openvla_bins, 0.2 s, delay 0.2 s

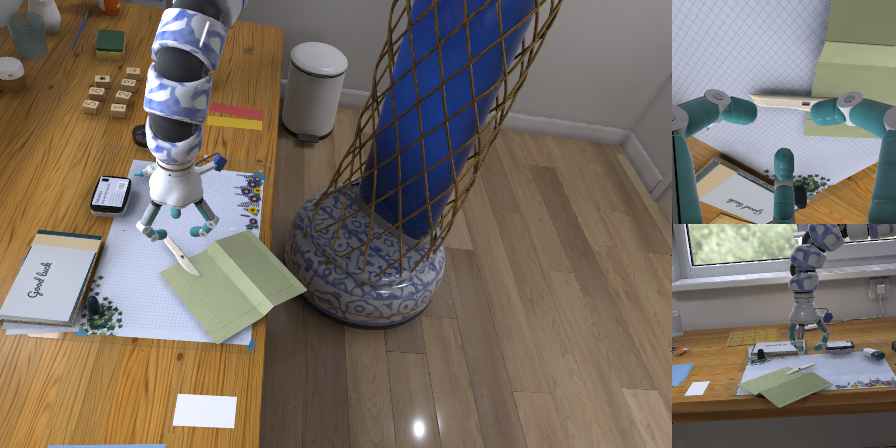R -287 10 1007, -18 70 70, 28 71 -64, 47, tips 0 -32 133, 27 16 132, -27 16 132. Camera 1583, 19 -68 -71

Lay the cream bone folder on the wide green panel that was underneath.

128 128 128 128 128 128 84 128 128 128 128 128 128 128 128 128
